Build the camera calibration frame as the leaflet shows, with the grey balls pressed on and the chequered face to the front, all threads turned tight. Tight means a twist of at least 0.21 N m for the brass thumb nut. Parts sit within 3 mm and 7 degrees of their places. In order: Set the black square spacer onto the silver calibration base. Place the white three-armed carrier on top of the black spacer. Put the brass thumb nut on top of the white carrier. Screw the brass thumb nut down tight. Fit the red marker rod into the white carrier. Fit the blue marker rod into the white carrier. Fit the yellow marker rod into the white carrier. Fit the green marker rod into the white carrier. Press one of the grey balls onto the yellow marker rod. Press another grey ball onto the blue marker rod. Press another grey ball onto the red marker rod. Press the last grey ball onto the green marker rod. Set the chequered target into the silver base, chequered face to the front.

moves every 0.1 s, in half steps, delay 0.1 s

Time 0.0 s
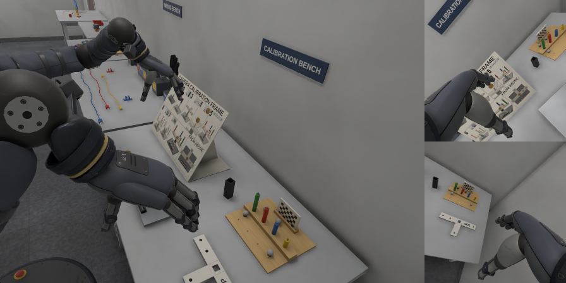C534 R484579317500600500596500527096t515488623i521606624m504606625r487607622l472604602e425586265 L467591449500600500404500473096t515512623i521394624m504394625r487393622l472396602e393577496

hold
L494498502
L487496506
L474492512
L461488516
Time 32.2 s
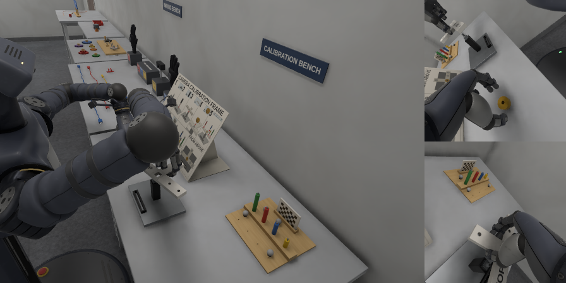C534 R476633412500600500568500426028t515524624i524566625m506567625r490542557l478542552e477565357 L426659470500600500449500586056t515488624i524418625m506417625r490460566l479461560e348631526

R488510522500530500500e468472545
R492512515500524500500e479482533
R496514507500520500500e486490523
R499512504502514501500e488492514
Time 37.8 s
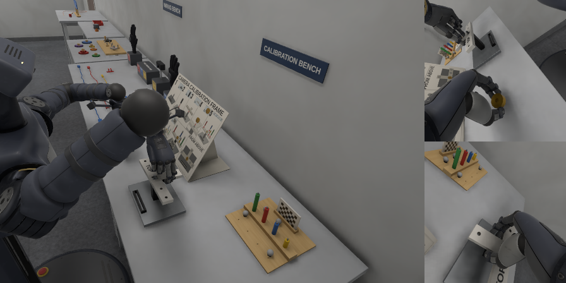C534 R474645416498600498552500415039t515519624i524573626m506572626r490543556l478541551e473563368 L428655467500600500439500579024t515475624i523435625m506436625r490458556l478458551e351630527

R502492499i500502500m500502500r500499505l501499504 L544432437500466500500t501485496i499509497m500506498
R504482499t500501500r500499503l501499503 L549438427500464500500
R508472498500498500500r500498503l501498503 L552444422500462500500r500499500
R526470490500494500500r500498504 L555452419500462500500i499509498
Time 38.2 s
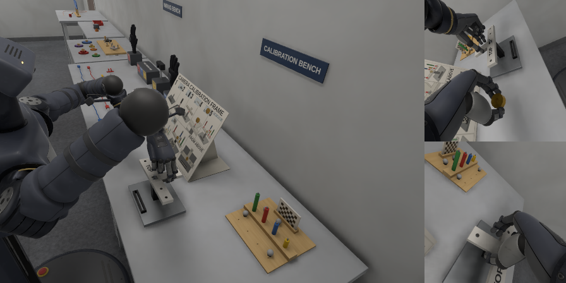C534 R475641416498600498553500415041t515519624i524575626m506575626r490540562l479539556e473562367 L438642452500600500421500561023t514474624i524436625m506437625r490457556l478458551e375626526

R551474483502490499500l500500502 L558456416500462500500
R574480476502488499500t500501500r500500502l500500501 L560464413498462501500
R590484471500486500500r500501501l500500501e512506450 L560468413498462501500
R593488470499484498500r500501501l500500501 L560476413500462500500
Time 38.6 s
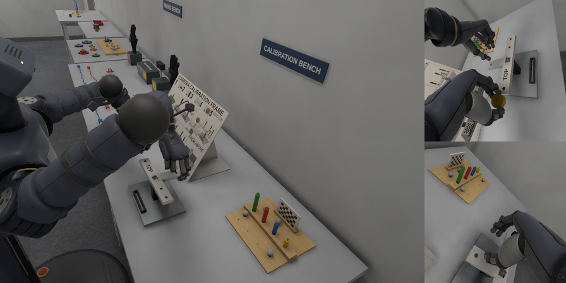C534 R490637411498600498560500420041t515519624i524575626m506575626r490539565l479538558e475562357 L451634434499600500407499537023t514474624i524435626m506437625r490457556l478458551e403616514

R596488472501482498500 L557482412499464498500
R595490470501482498500l500501501 L555490417499466498500
R597494469501484498500 L548500429499470498500e565464422
R598498471501484498500 L536512445499476498500e544474439
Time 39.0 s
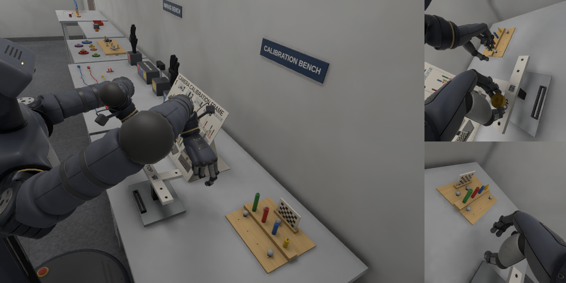C534 R510635404499600499569500428040t515520624i524575626m506575626r490540566l478539559e478566347 L462632417500600500401500512023t514474624i524435626m506437625r490457556l478458551e422607496

R596498472499484498500 L527520463500482500500e527478459
R596500472499484498500 L515522479500488500500e513484480
R596502472501484498500e522540468 L505518490499492498500e504486493
R596508472501484498500e528552469 L501510498e500492500
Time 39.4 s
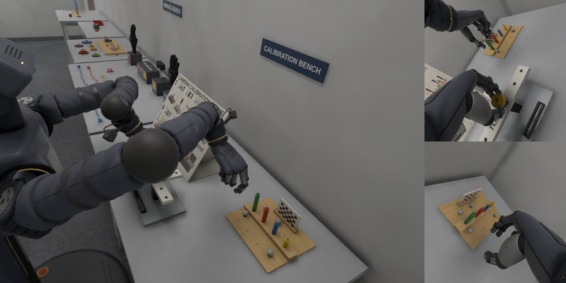C534 R531635398499600499577500437040t515520624i524575626m506575626r490540566l478539560e482572341 L466636411500600500400500502023t514474624i524435626m506437625r490457556l478458551e425603490

R596512472502484499500e526552474
R586516474502486499500
R573520478501488498500
R554524486501488498500e514532492
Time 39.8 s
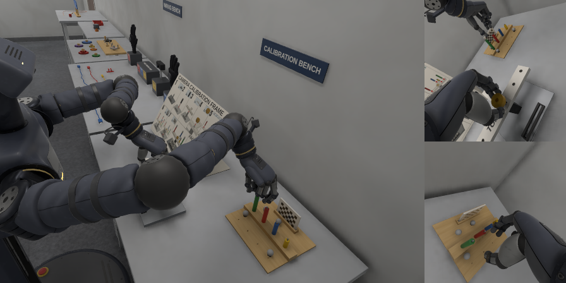C534 R549638392499600499584501445040t515520624i524575626m506575626r490540566l478539560e486581337 L466637411500600500400500502023t514474624i524435626m506437625r490457556l478458551e425603490

R539526491501490498500e514536490
R521524494e510528493
R508520498
R501510502502498499500
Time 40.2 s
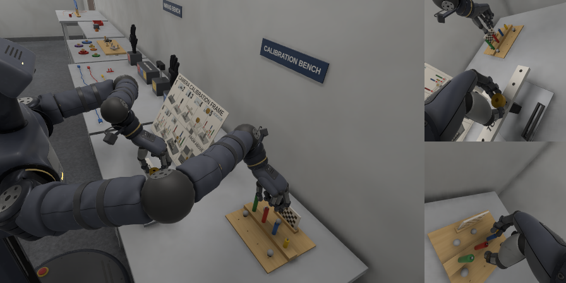C534 R555643390500600500586500449040t515520624i524575626m506575626r490540566l478539560e489586336 L466637411500600500400500502023t514474624i524435626m506437625r490457556l478458551e425603490

hold
hold
hold
R500500500 L499502502498500499500
L497504505493500496500
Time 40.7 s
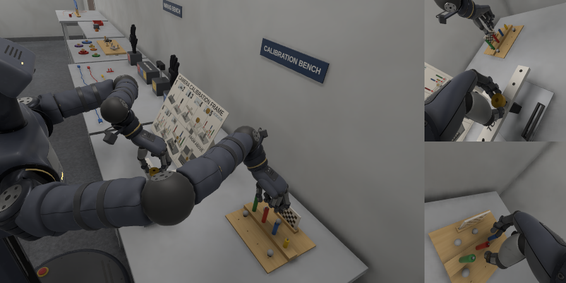C534 R555644390500600500586500450040t515520624i524575626m506575626r490540566l478539560e489587335 L466637411500600500400500502023t514474624i524435626m506437625r490457556l478458551e425603491

L499506504
L501508502
L500510500
L499510498
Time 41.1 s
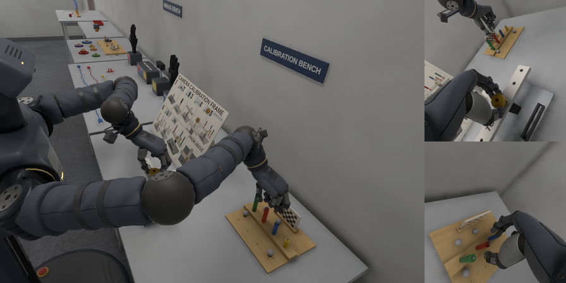C534 R555644390500600500586500450040t515520624i524575626m506575626r490540566l478539560e489587335 L466639412502600497400502502023t514474624i524435626m506437625r490457556l478458551e424606492

L500508500
L498506501
hold
hold
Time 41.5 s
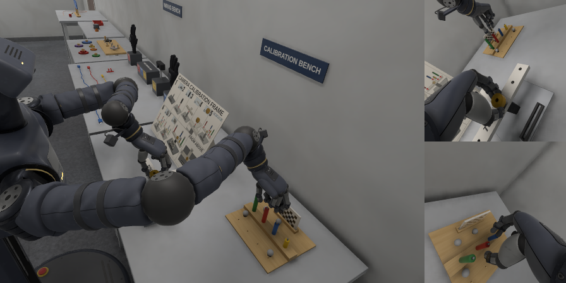C534 R555644390500600500586500450040t515520624i524575626m506575626r490540566l478539560e489587335 L466640412502600497400502502023t514474624i524435626m506437625r490457556l478458551e424606492

L500500500499518498500
L500500500500542500500t501486497i498510497
L500500500500572500500
L500500500500594500500
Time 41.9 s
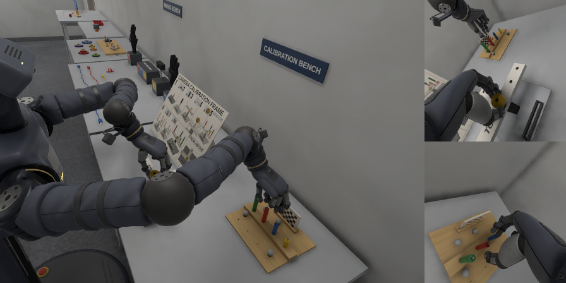C534 R555644390500600500586500450040t515520624i524575626m506575626r490540566l478539560e489587335 L466640412501600497403502522023t515474624i523435626m506437625r490457556l478458551e421610497

L500500500500604500500
L500500500498604501500
L502500499498602501500
L502500499498602501500
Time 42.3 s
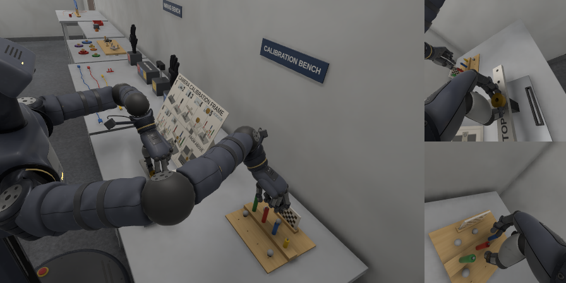C534 R555644390500600500586500450040t515520624i524575626m506575626r490540566l478539560e489587335 L466640411499600497443502582023t515474624i523435626m506437625r490457556l478458551e419619500

L500500500500604500500
L500500500500606500500
L499500498500608500500
L499502498500608500500e546468424
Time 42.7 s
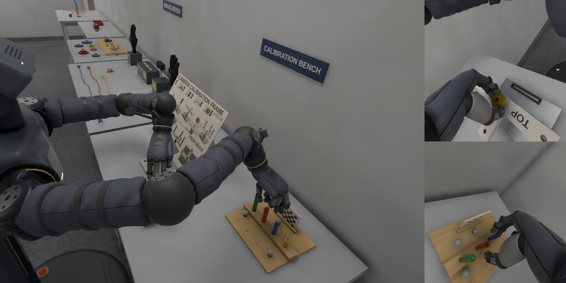C534 R555644390500600500586500450040t515520624i524575626m506575626r490540566l478539560e489587335 L466640411496600498516502599023t515474624i523435626m506437625r490457556l478458551e428623487

Re500500500 L499502498500608500500e539430428
L498500499500608500500e532406424
L498500501500608500500t499486496m500505498e525408415
L500500500500606500500e517416409
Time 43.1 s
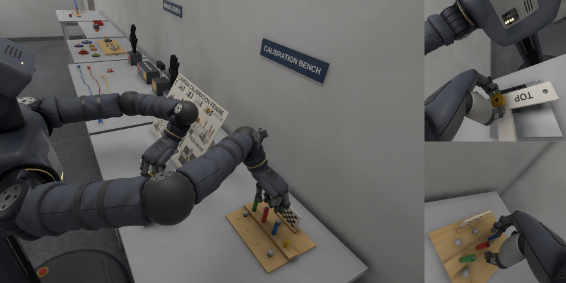C534 R555644390500600500586500450040t515520624i524575626m506575626r490540566l478539560e489587335 L466640411496600501582503557023t515474624i523435626m506437625r490457556l478458551e435606470

L500500500499590498500e506420421
L500500500499570498500e495422435
L500500500500540500500e492446459
L500500500500516500500
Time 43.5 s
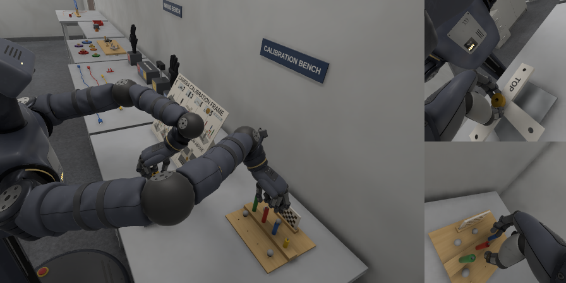C534 R555644390500600500586500450040t515520624i524575626m506575626r490540566l478539560e489587335 L466640411497600503600503501023t514474624i523435626m506436625r490457556l478458551e435591457

hold
hold
L500500500500490500500t500489497i499509497m500505498
L500500500500476500500t500495499i500504499m500502499e502518522
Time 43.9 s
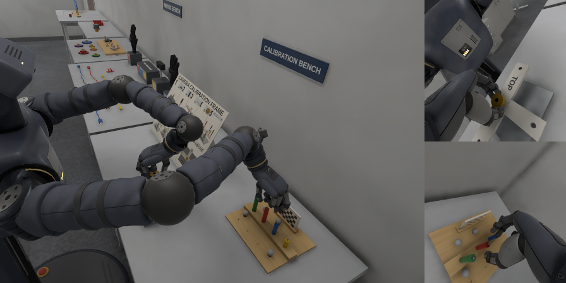C534 R555644390500600500586500450040t515520624i524575626m506575626r490540566l478539560e489587335 L466640411497600503600503499023t514474624i523435626m506436625r490457556l478458551e435591457

L501500502499452498500t501500500i500499500m500499500e503532545
L501500502499430498500t501502500i500498500m500498500
L501500502500414500500t501503500i499497500m500497500e482522580
L500500500500404500500t501504500i499496500m500497500
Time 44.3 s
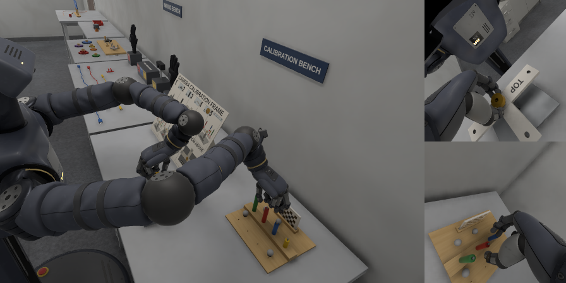C534 R555644390500600500586500450040t515520624i524575626m506575626r490540566l478539560e489587335 L466640411497600502592502538028t513476624i524433626m506433625r490457556l478458551e433596469

L500500500498398499500i500494500m500495500r500502503l501502502
L499498502498398499500t501501500i500496500r500503504l500501503
L499498502499398498500r500502506l501502505e442472586
L498498501499398498500l500501504
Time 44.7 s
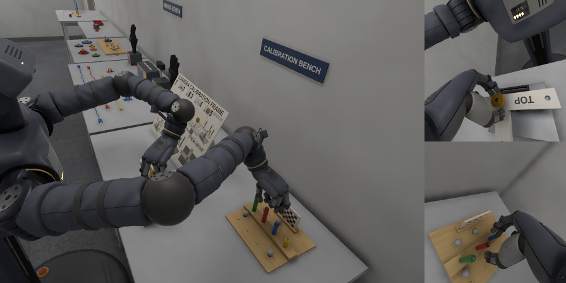C534 R555644390500600500586500450040t515520624i524575626m506575626r490540566l478539560e489587335 L466640411497600500543502590036t514479624i523427626m506428625r490460559l478459554e424594489

L498498501499398498500l500500502e433434555
L498498501499400498500i501501499r500500502l500500502
L498498501501400498500r500500502e434384495
L498500499502402499500r500500502e432356447
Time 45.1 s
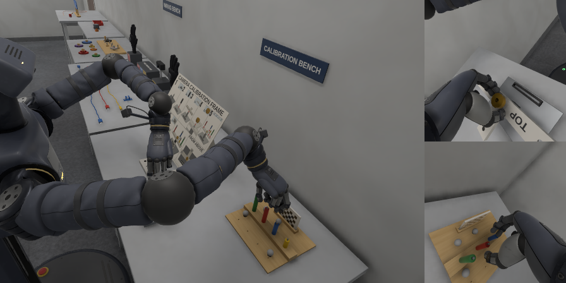C534 R555644390500600500586500450040t515520624i524575626m506575626r490540566l478539560e489587335 L466640411499600499470501595036t515479624i523428625m506428625r490460563l478460557e410576495

L499498496500406500500r500500502l501500501e430336391
L499498496500410500500l501500501
L499498498500412500500
L500498500502412499500l500500501e426410278
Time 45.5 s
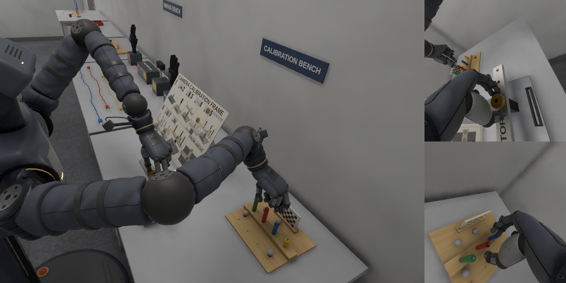C534 R555644390500600500586500450040t515520624i524575626m506575626r490540566l478539560e489587335 L466640411499600499417500555036t515479624i524428625m506428625r490460566l479461559e395544464

L501496502502408499500e433454295
L502498501501422498500e454486353
L502500501499458498500
hold
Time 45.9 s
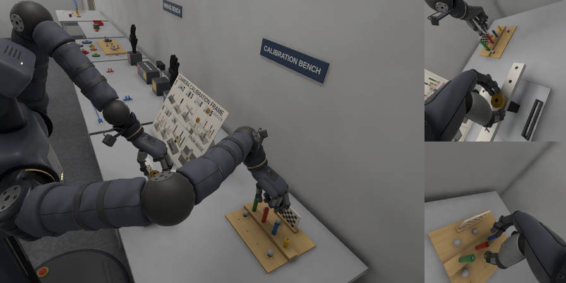C534 R555644390500600501586500450040t515520624i524575626m506575626r490540566l478539560e489587335 L466640411501600500400501500036t515479624i524428625m506428625r490460566l479461559e386539433

hold
hold
L497498497
Lt500494500i500505500m500507500
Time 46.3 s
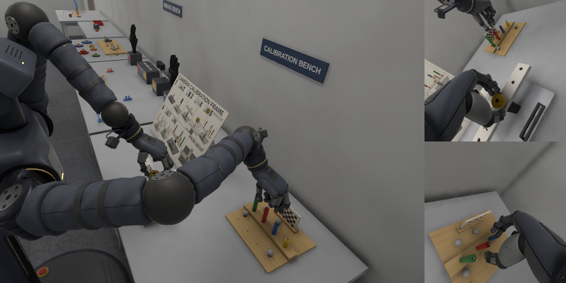C534 R555644390500600500586500450040t515520624i524575626m506575626r490540566l478539560e489587335 L466640411500600500400500499036t515479624i524428625m506428625r490460566l479461559e386539434

L500500500500502500500t500498500i500502501m500502500
L501500502500506500500t500495499i499501500m500502499r500500499l500500499
L501500502500508500500t500501500i500504500m500505500r500500501l500501500
L500500500500512500500i500505500m500504500r500500501e510500535
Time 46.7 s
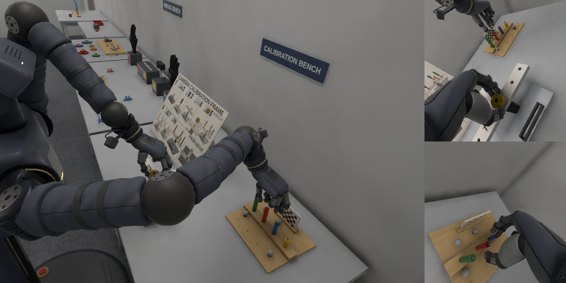C534 R555644390500600500586500450040t515520624i524575626m506575626r490540566l478539560e489587335 L466640411500600500400500501029t515475624i523431625m506432625r490460566l478461559e386539435

L500500500500524500500m500504500l501500501
L498500501500542500500t500499500i500501500m500501500e535512611
L498500499500564500500t501493499i499503499m500503499r500500498l500499499
L498500499500578500500t501487497i499506498m500506497r500500497l500500497
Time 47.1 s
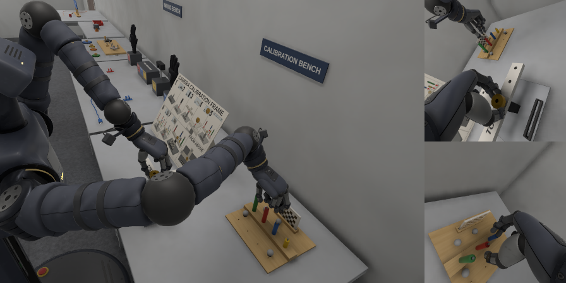C534 R555644390500600501586500450040t515520624i524575626m506575626r490540566l478539560e489587335 L466640411500600500403500525027t515476624i524434626m506434626r490460567l479461560e393542458

L501500502500582500500t501485497i499507498m500508497r500500497
L501500502498580501500r500500497l501499497
L501500502500582500500t500492498i499504499m500505498r500500497e556648617
L501500502500586500500t499490498i499505499r500500497l501499498
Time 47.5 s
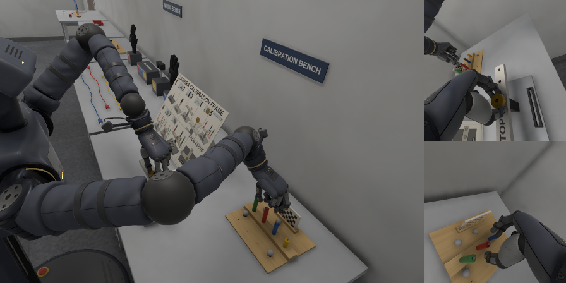C534 R555644390500600500586500450040t515520624i524575626m506575626r490540566l478539560e489587335 L466640411500600500433500575024t516473624i524434625m506435625r490460563l479460556e407570493

L500500500500592500500t499489497i499507498m500506498r500500497l500500498e554624534
L500502500500598500500t499487497i499508498m500507498l500500498
L500502500500606500500t498488497m500508497r500499497l500500498e564584469
L500500500501610502500l500499498
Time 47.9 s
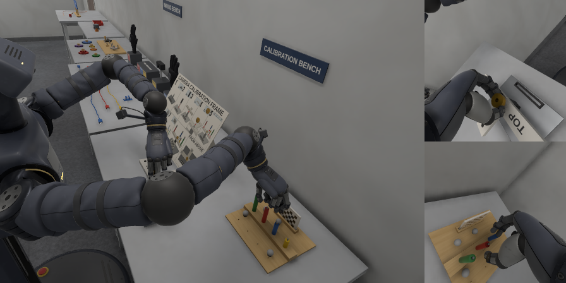C534 R555644390500600500586500450040t515520624i524575626m506575626r490540566l478539560e489587335 L466640411500600500496500600024t517473624i524433625m506434625r490460559l479460554e419593495

L502502499501610502500t498489497r500499498l500499498e565542422
L502502499500610500500e559520410
L500500500502610499500r500499499e550502402
L499500498502608499500
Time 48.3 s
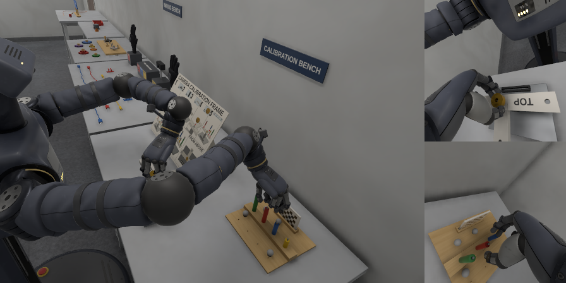C534 R555643390500600500586500450040t515520624i524575626m506575626r490540566l478539560e489587335 L466640411500600499569501572024t516472624i524433626m505434625r490459557l478459551e431600478

L501500498502606499500e530488404
L501500498502588499500t500491497i499507498r499499499e516472420
L499500498504564499500t500489497i499508498e505460440
L500500500504536499500
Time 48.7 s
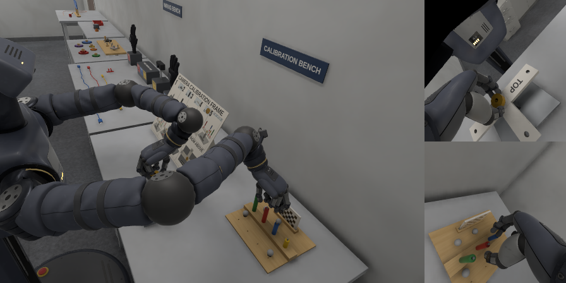C534 R555644390500600500586500450040t515520624i524575626m506575626r490540566l478539560e489587335 L466640411499600499599501512024t515473624i524434625m505434625r490458556l478459551e435595462

hold
Lt499493498i499504498m501505498
hold
Lt499490498i499506499m500507498
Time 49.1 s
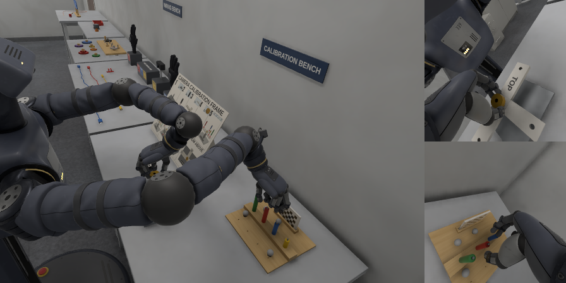C534 R555644390500600500586500450040t515520624i524575626m506575626r490540566l478539560e489587335 L466640411499600500600501501024t515474624i524434625m506434625r490457556l478459551e435594460

L502500499t500488497e493478496
Li499507498m500508497e490462488
Lt500490498e489458484
Lt500489497e487460485
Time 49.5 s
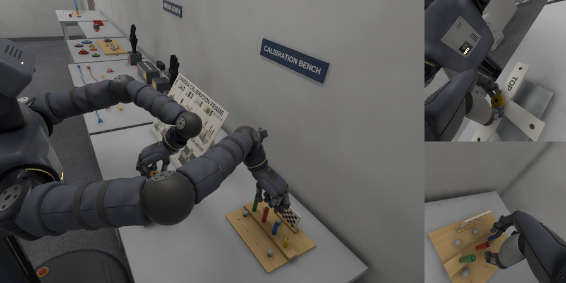C534 R555644390500600500586500450040t515520624i524575626m506575626r490540566l478539560e489587335 L466640411499600501600500501024t515473624i524434625m506434625r490457556l478459551e434588458

L502500499500494500500t500495499i499503500m500504499
L502500499500484500500t500500499i500500501m499500500
L502500499498464501500t500502500i500498500m500498500e501524537
R500500500 L500500500499440498500t500503500i500498500m500497500e503548566
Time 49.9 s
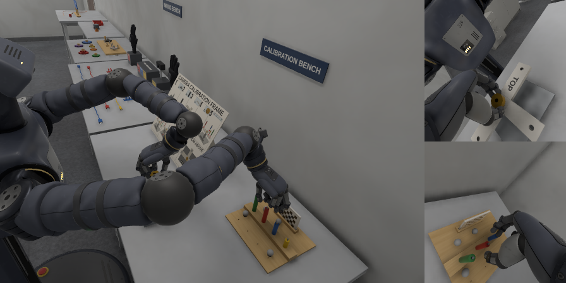C534 R555644390500600500586500450040t515520624i524575626m506575626r490540566l478539560e489587335 L466640411500600501600500510026t514474623i524433626m506433626r490457556l478459551e433587461

L499500502499416498500t500504500i500497499m500496500e494558592
L499500502500400500500i500497500e480548600
L498500501498390501500t500501501i500497500m500497500r500502502l500501502
L498500499498388501500t501500501r500502506l500501503
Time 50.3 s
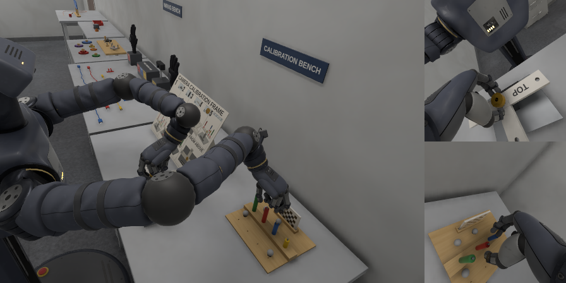C534 R555644390500600500586500450040t515520624i524575626m506575626r490540566l478539560e489587335 L466640411500600501574500567034t514478623i524429625m506429625r490458556l478459551e429596480

L498498501500386500500t501500501i499499500r500500505l501503504
L498498501500386500500r500500503l501501505e434450572
L500498500499390498500t500501500r500500502e431422548
L498500499499394498500r500500502l500499503e432398518
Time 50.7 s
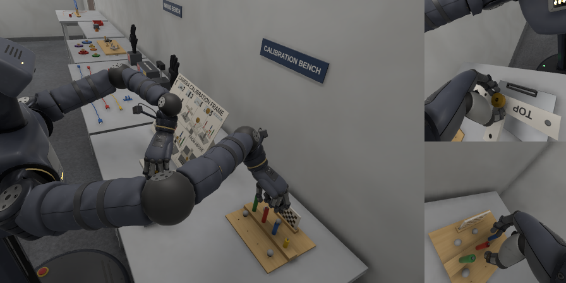C534 R555644390500600500586500450040t515520624i524575626m506575626r490540566l478539560e489587335 L466640411499600501500499600035t515478625i524428625m506428626r490459562l479461557e416586495

L498500499498400499500r500500502l500500502e434374480
L498500499499406498500r500500502
L499498496500410500500r500500502
L499498496500412500500e430348327
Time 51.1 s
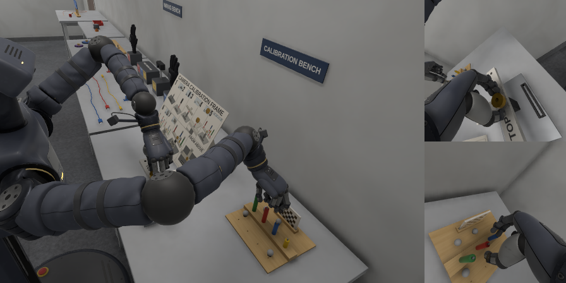C534 R555644390500600500586500450040t515520624i524575626m506575626r490540566l478539560e489587335 L466640411500600500434500575036t515479624i523428625m506428626r490459564l478461559e403558483

L500498500500414500500r500501501
L501498502500412500500e431422295
L501498502500408500500e446464324
L501500502499404498500e468490372
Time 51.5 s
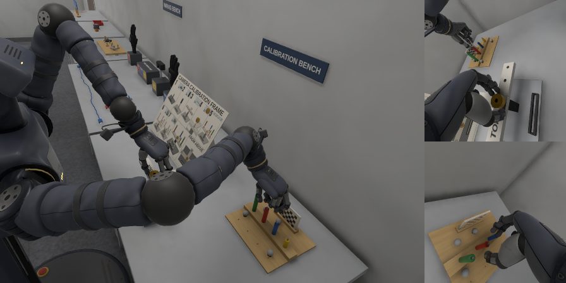C534 R555644390500600500586500450040t515520624i524575626m506575626r490540566l478539560e489587335 L466640411499600500402499520036t515479624i523428625m506428626r490460566l478461559e389539443

L500500500499424498500e490502430
L501500498499462498500
hold
hold
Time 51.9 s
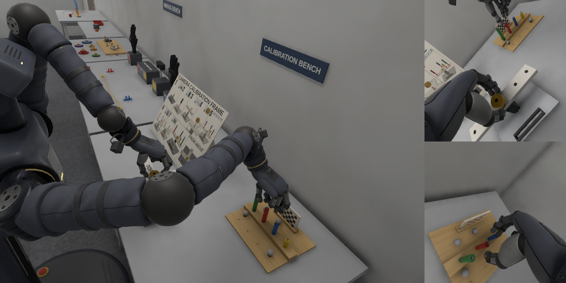C534 R555644390500600500586500450040t515520624i524575626m506575626r490540566l478539560e489587335 L466640411501600500403501477036t515479624i523428625m506428626r490460566l478461559e387540433

L498500501
hold
Lt500496500i500503500m500504500
L500500500500502500500t500495500i500505500m500505500
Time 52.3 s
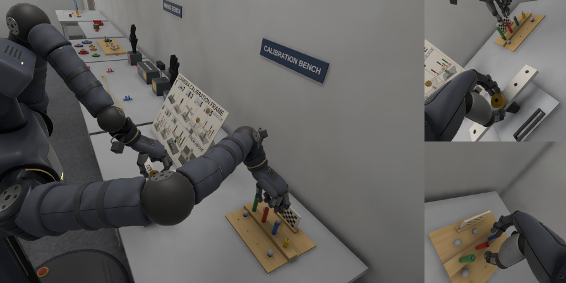C534 R555644390500600500586500450040t515520624i524575626m506575626r490540566l478539560e489587335 L466640411500600500403500477034t515478624i523429625m506429626r490460566l478461559e387540433

L500500500500504500500t500495500i500505500m501505500e508500519
L500498500500506500500t501500500i500505500m501506500e510500528
L501498502500510500500t500501500i500505500m500505500e509500531
L500500500500520500500t500496499i500501499m500501499e513502542
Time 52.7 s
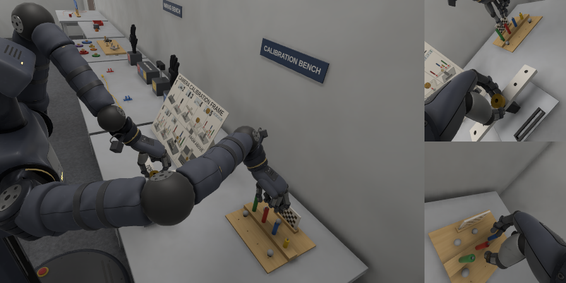C534 R555644390500600500586500450040t515520624i524575626m506575626r490540566l478539560e489587335 L466640411500600500402500482027t515477625i524435626m507435626r490460566l478461559e389539438

L498500499500534500500t500489498i500502499m500502498r500499498l501500499e519504570
L498500499498558501500t501484496i499504498m500504497r500500497l501500497e536522629
L500500500498580501500i499506499m500506498e556558688
L502500499500586500500t502486496i499508498m499508497r500500497l501500497e564600708
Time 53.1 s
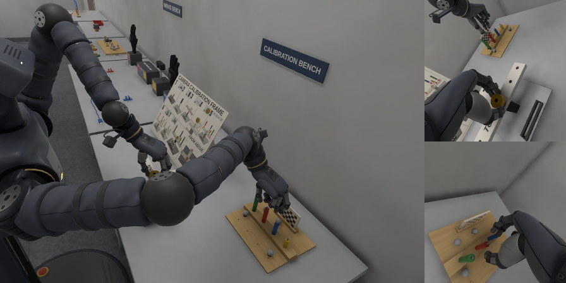C534 R555643390500600501586500450040t515520624i524575626m506575626r490540566l478539560e489587335 L466640411500600500402500522024t514473624i523434625m506434625r490460563l479461557e396545464

L502500499500584500500t502485496r500500497e562634688
L500500500500582500500l500499498e558658654
L500500500500582500500m500506498r500499497l500500498e554672613
L500500500500582500500t500484496l500500498e553672572
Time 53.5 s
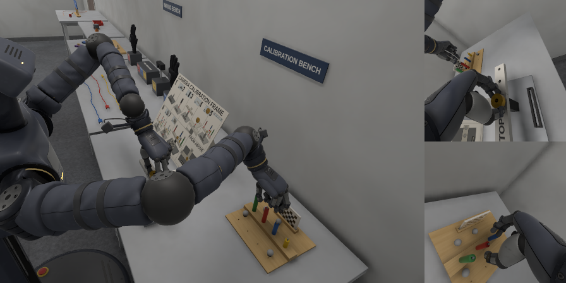C534 R555644390500600500586500450040t515520624i524575626m506575626r490540566l478539560e489587335 L466640411500600500432500574024t516474624i524435625m506435625r490460560l479460554e409577496

L500500500500586500500
L500500500500594500500r500499498l500499498
L499500498500600500500
L499500498501604502500t499486496i499509497r500499498
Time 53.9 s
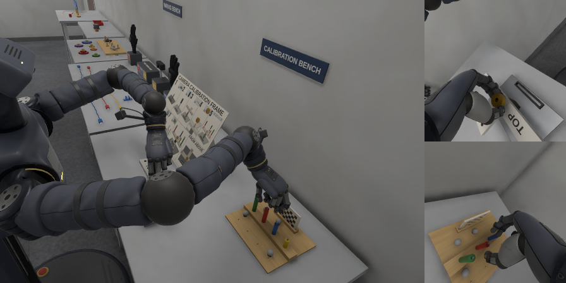C534 R555644390500600500586500450040t515520624i524575626m506575626r490540566l478539560e489587335 L466640411500600500493500600023t516472624i524433625m506435625r490459557l478460552e419601498

L499500498501606502500
L499500498500608500500t498487496r500499499l500499499e557520416
L499500498500608500500e550484408
L499500498502608499500e539454405
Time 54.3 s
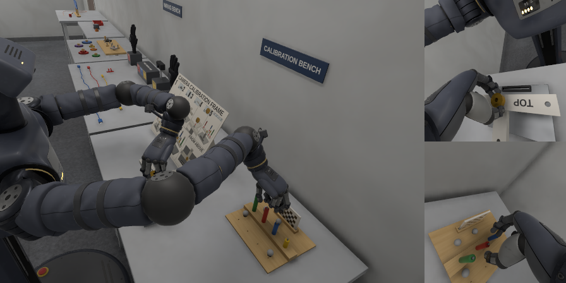C534 R555644390500600500586500450040t515520624i524575626m506575626r490540566l478539560e489587335 L466640411500600499565501576023t515472624i524434625m506434625r490458556l478459551e430606482

L499500498502608499500e529442402
L499500498502606499500e524460405
L499500498502596499500e512462419
L499500498502576499500e499444434
